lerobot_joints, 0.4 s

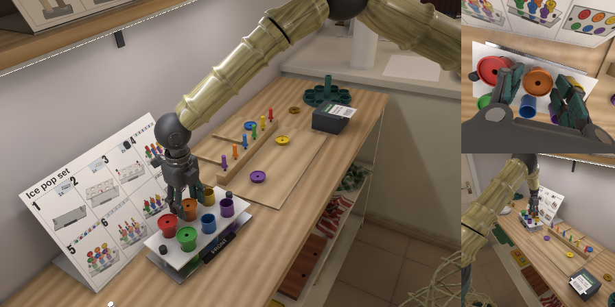R joints 122 -7 28 72 -25 -55 60, 868 90 965, 1 0 -100, -40 -92 0, 61. Torso joints 647. Base. Camera 492 711 1616, 29 -76 -58, -95 -30 -8
{"j1.pos": 122.4, "j2.pos": -7.3, "j3.pos": 27.8, "j4.pos": 71.6, "j5.pos": -24.6, "j6.pos": -54.8, "j7.pos": 59.5, "grip.pos": 55, "t1.pos": 646.9, "forward.pos": 0.0, "left.pos": 0.0, "turn_left.pos": 0.0}

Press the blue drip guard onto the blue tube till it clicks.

{"j1.pos": 125.6, "j2.pos": -5.3, "j3.pos": 27.9, "j4.pos": 73.4, "j5.pos": -23.9, "j6.pos": -56.4, "j7.pos": 58.1, "grip.pos": 55, "t1.pos": 647.0, "forward.pos": 0.0, "left.pos": 0.0, "turn_left.pos": 0.0}
